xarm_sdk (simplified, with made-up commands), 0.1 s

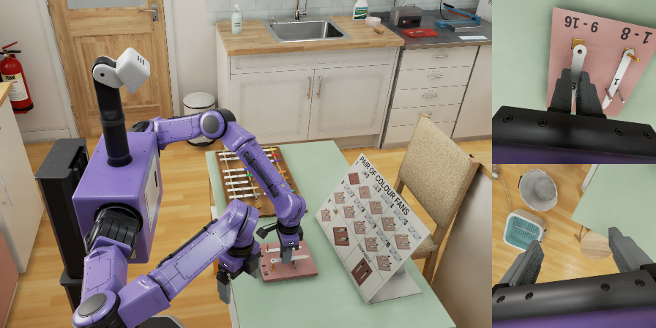R 383 -317 1052, 0 0 -100, 68 74 0, 94. L 534 -46 864, -1 0 -100, -15 99 0, 13. Base. Camera 372 -1055 1910, 3 83 -56, 100 -3 1
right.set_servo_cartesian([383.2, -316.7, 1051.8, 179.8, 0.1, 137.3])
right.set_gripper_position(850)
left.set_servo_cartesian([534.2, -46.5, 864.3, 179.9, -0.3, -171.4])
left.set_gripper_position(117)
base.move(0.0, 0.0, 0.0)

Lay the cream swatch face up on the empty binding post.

right.set_servo_cartesian([383.0, -316.6, 1051.9, 179.8, 0.1, 137.3])
left.set_servo_cartesian([534.4, -47.7, 858.2, 180.0, -0.1, -171.5])
left.set_gripper_position(1)
base.move(0.1, 0.0, 0.0)
